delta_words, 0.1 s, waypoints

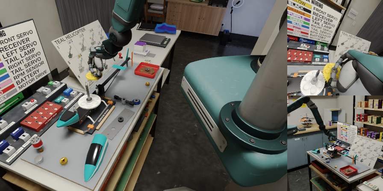R -191 396 618, -22 96 -15, -58 -1 81, 7, tips 18 30 107, 19 61 109, 6 44 63. Base. Camera 604, 3 63 78, 100 -5 0

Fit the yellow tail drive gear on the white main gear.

R left 18 up 7 near 23 ccw 2 close 7t500505497i501491495m500500500 B500500500
